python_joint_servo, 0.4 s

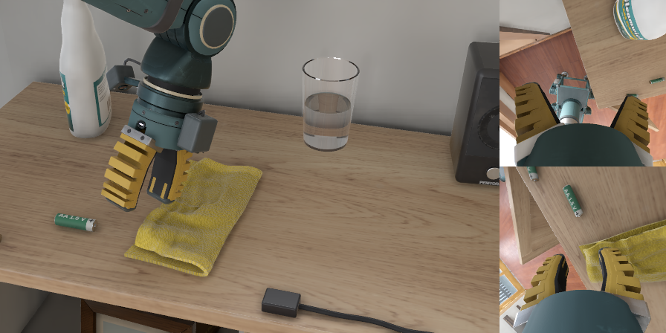R joints 26 55 10 67 -33 79 -100, 562 -398 866, -41 2 -91, 91 13 -40, 46. L joints -27 43 -2 93 -20 55 38, 546 -26 1000, 0 0 -100, 0 -100 0, 87. Torso joints 98. Camera 198 -884 1292, 62 56 -55, 67 -74 1
right.servo_j([0.462, 0.968, 0.170, 1.171, -0.574, 1.380, -1.740])
right.gripper.move(0.046)
left.servo_j([-0.469, 0.754, -0.043, 1.617, -0.354, 0.954, 0.669])
left.gripper.move(0.087)
torso.move(0.098)

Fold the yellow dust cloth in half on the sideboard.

right.servo_j([0.434, 0.970, 0.140, 1.123, -0.456, 1.297, -1.385])
right.gripper.move(0.045)
